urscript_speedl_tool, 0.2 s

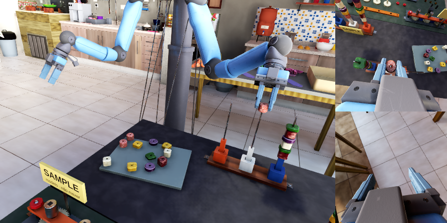R -571 348 1021, -38 82 -43, -75 0 67, 94. L 329 262 634, -29 76 -58, -89 0 45, 29. Base. Camera 536, 3 43 90, 100 -6 0

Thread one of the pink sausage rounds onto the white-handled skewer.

speedl(in_tool([0.000, 0.000, 0.000, 0.00, 0.00, 0.00]), a=5) # right
rq_move(0) # right
speedl(in_tool([-0.092, 0.001, 0.107, 0.00, 0.00, 0.00]), a=5) # left
rq_move(185) # left
set_base([0.000, 0.000, 0.00])
